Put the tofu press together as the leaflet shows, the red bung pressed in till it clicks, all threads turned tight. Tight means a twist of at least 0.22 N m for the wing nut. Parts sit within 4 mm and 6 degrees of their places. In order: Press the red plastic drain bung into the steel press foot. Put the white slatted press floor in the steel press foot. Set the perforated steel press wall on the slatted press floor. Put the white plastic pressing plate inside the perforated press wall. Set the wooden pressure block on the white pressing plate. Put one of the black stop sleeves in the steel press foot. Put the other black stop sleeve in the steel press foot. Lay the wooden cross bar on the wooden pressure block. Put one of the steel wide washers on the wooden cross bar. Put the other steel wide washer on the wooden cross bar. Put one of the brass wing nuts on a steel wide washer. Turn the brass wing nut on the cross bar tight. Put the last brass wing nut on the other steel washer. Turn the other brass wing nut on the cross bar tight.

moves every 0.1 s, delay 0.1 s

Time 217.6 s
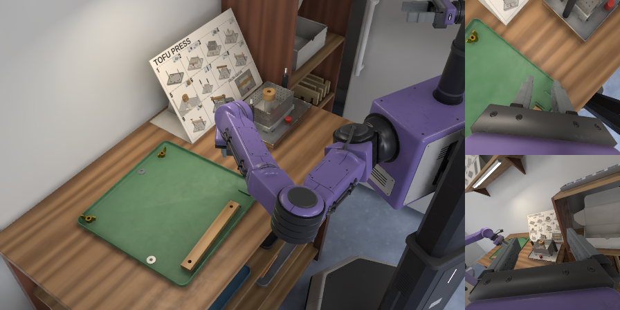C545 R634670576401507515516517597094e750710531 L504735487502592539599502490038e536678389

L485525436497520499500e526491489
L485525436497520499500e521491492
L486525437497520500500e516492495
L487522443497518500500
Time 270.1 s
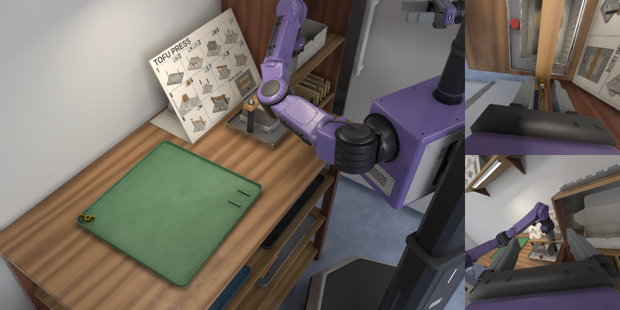C545 R634670576401507515516517597094e750709531 L550730587500600500423500564023e534699508

L500500500
L500500500500504501500
L500500500500522500500e500501499
L500500500500543500500
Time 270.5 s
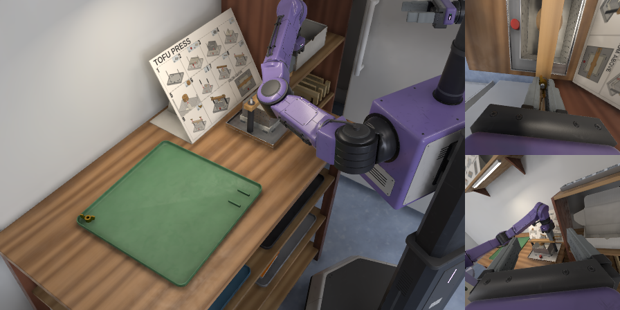C545 R634670576401507515516517597094e750709531 L551730587500600500425500566016e534699508

L500500500500558500500
L500500500500564500500
L499500500500566500500
L499500500500563500500
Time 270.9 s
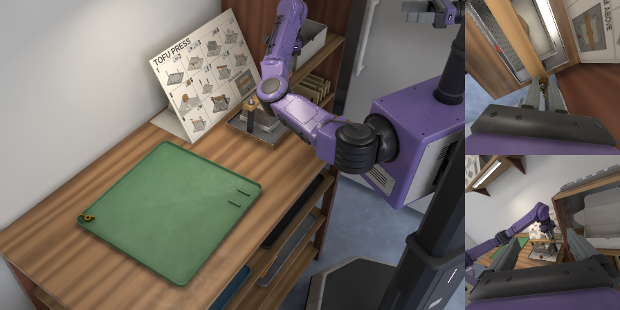C545 R634670575401507515516517597094e750709531 L551730587500600500481500598016e534697508

L499500501500545500500
hold
hold
hold
